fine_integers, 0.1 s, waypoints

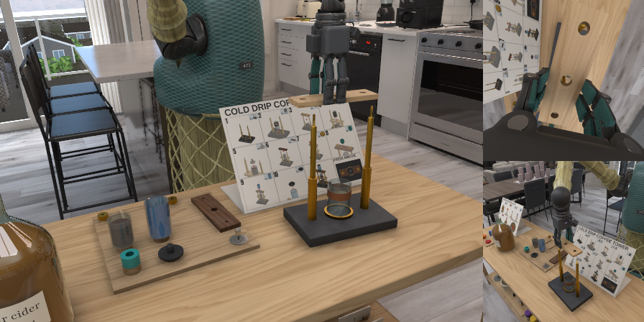R 836 -219 342, -1 -1 -100, 95 -32 0, 57. Camera 1494 -893 571, -77 51 -38, 56 82 -5
83568,-21884,34180,25456,18280,-186,5745

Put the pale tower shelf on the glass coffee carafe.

85073,-20180,33330,25209,18581,-23,4772
